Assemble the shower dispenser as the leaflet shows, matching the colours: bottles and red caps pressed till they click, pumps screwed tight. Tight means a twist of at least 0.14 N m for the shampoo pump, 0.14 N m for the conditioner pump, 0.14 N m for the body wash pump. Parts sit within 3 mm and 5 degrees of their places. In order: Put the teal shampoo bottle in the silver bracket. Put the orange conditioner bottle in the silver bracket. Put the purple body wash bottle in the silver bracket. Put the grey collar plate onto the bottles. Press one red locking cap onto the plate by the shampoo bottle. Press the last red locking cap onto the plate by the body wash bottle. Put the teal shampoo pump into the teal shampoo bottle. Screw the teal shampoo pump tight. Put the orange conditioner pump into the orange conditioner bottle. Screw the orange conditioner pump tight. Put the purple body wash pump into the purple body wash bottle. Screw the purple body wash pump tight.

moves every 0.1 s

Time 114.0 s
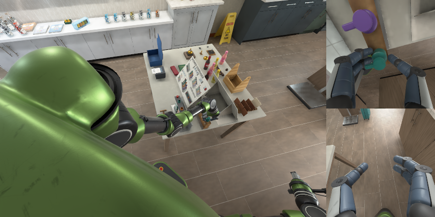C558 R673674243576564512516500401057t500462646i512537646m488536646e549655206 L594721357500600500599500484029t500523643i512476645m488476645e510638310

Lt500487497i500511498m500512498
Lt500473488i500522492m500522492
Lt500470485i500525490m500525490
Li500524491m500524491
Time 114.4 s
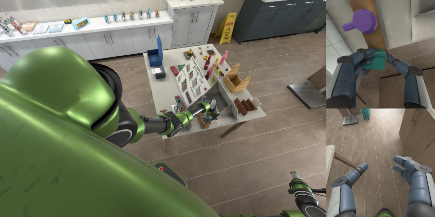C558 R673674243576564512516500401057t500462646i512537646m488536646e549655206 L593721357500600500599500484023t500519643i512479645m488479645e510638310

Lt500475488i500523491m500523491
Lt500476490i500523492m500522492
Lt500477490i500522492
Lm500521492
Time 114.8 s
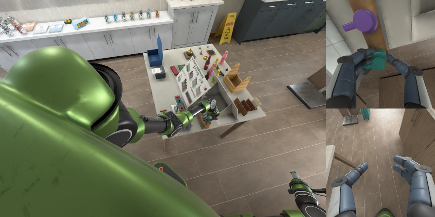C558 R673674243576564512516500401057t500462646i512537646m488536646e549655206 L594721357500600500599500484023t500519643i512480645m488480645e510638310

Lt500478490i500520493m500520493
Lt500479491i500519493m500519493
L499498499t500480492m500518494
L499490499i500518494
L499479499
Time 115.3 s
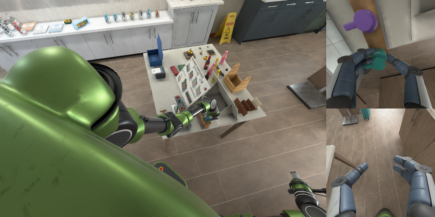C558 R673674243576564512516500401057t500462646i512537646m488536646e549655206 L593719356500600500599500484023t500519643i512480645m488480646e509639310

L499463500
L499450500t500481492i500517494m500517494
L499441500
L497438501t500482493m500516494
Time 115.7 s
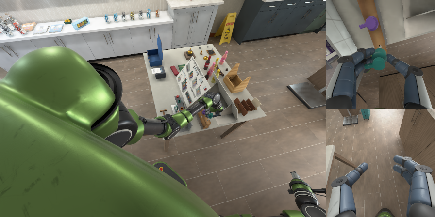C558 R673674243576564512516500401057t500462646i512537646m488536646e549655206 L594702357500600501599500484023t500519643i512479646m488480646e506641308

L490442506i500516494
L481449513
L469457521
L461461527
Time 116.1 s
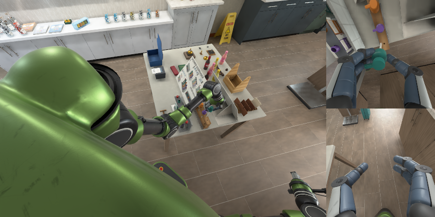C558 R673674243575564512516500401057t500462646i512537646m488536646e549655206 L587685362500600501599500484023t500519643i512479646m488479646e504642309

L456463530
L454464531
L453467532
L452471534500499501500
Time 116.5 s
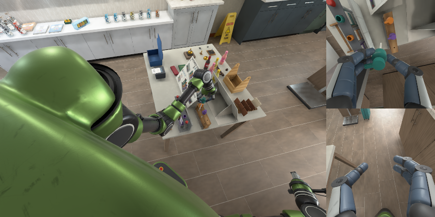C558 R673674243576564512516500401057t500462646i512537646m488536646e550655206 L571673373501600501599499484023t500519643i512479646m488479646e499642313

L450477535
L449483536500499502500
L447489536
L447494536500500502500
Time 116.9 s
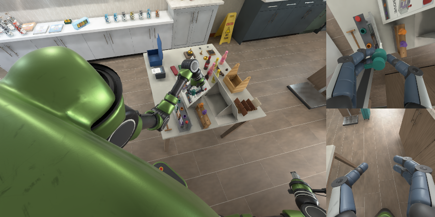C558 R673674243576564512516500401057t500462646i512537646m488536646e549655206 L554667386499600501599501485023t500519643i512479646m488479646e494642319

L449498534500500502500
L455501531501500502500
L466509521
L477517510
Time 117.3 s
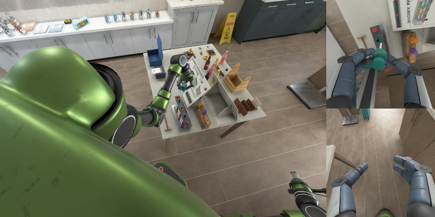C559 R673674243576564512516500401057t500462646i512537646m488536646e550655206 L539669396498600501599502485023t500519643i512479646m488479646e489641323

L488522500500500501500
L494521496
L498513496
L499506497
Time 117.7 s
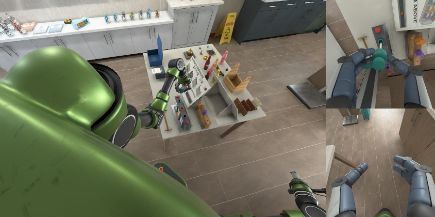C558 R673674243576564512516500401057t500462646i512537646m488536646e550655206 L537675395497600501599503485023t500519643i512479646m488479646e486642322

hold
hold
Lt500483494m500516495
L499501499
L499508498501501501500
